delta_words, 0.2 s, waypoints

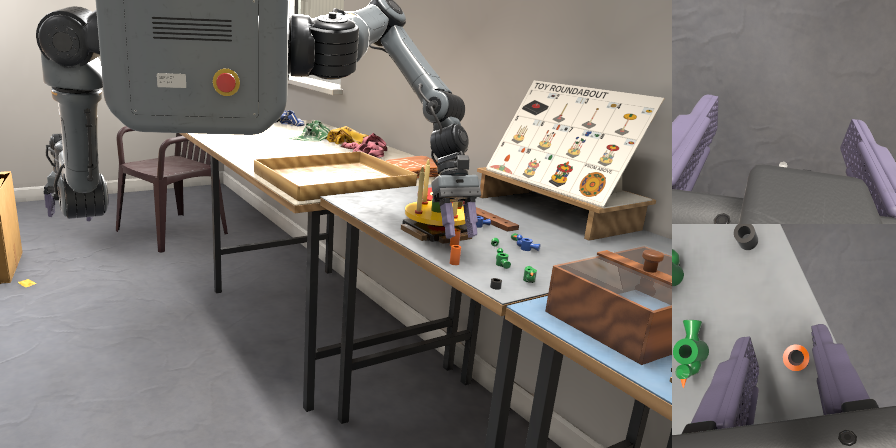R 291 424 1223, 12 85 -51, -97 0 -23, 41. L -734 546 1608, -13 97 20, 99 11 7, 94. Base. Camera 1300, 1 32 95, 100 -4 0

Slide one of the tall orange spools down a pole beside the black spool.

R left 4 down 6 near 1 tipaway 0 L right 0 tipaway 0 B500500500
